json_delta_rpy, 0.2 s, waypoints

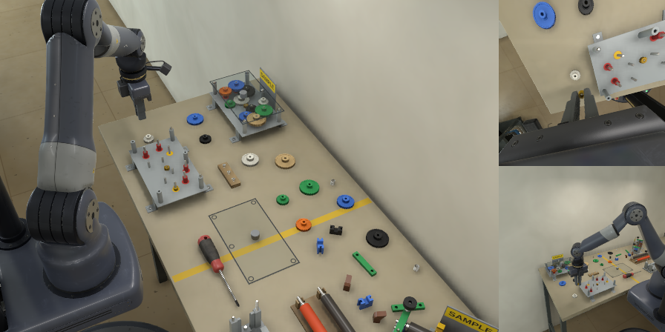R 329 421 938, -1 0 -100, 1 -100 0, 11. Base. Camera 78 -800 1907, 31 65 -70, 90 -44 -1

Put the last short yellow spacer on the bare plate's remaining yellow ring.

{"arm": {"position": {"x": 18.0, "y": -45.4, "z": 3.4}, "rotation": {"roll": -0.2, "pitch": -0.1, "yaw": 0.0}, "grip": 0.00}, "base": {"forward": 0.0, "left": 0.2, "turn_left": 0.0}}
